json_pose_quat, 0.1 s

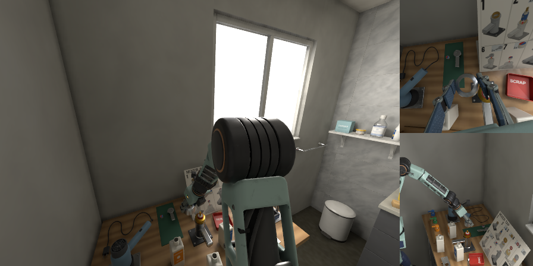R 554 -51 190, 49 12 -87, 22 -97 -1, 57. Base. Camera 7 101 728, 90 -35 -26, -36 -93 0
{"arm": {"position": [0.554, -0.051, 0.190], "rotation": [0.034, -0.960, -0.108, -0.258], "gripper": 0.057}, "base": [0.000, 0.000, 0.000]}

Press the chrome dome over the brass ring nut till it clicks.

{"arm": {"position": [0.541, -0.084, 0.200], "rotation": [0.018, -0.964, -0.049, -0.259], "gripper": 0.047}}
